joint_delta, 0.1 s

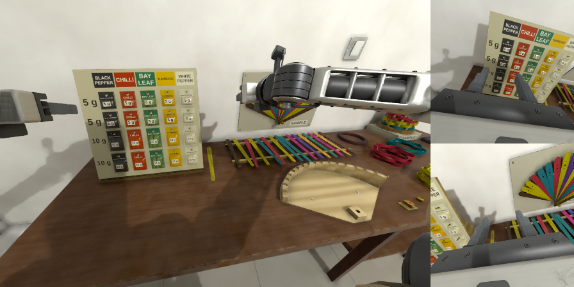R joints 137 71 -121 127 -139 69 79, 514 -332 301, 91 -24 -34, -25 -97 0, 58. L joints 108 57 -89 121 -132 57 64, 544 163 317, 91 -24 -34, -26 -97 0, 58. Torso joints 325. Base. Camera 122 -36 421, 78 -35 -53, -41 -91 0

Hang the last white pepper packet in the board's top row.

R500500500500500501500500 L500511502502506497491500 B500500500
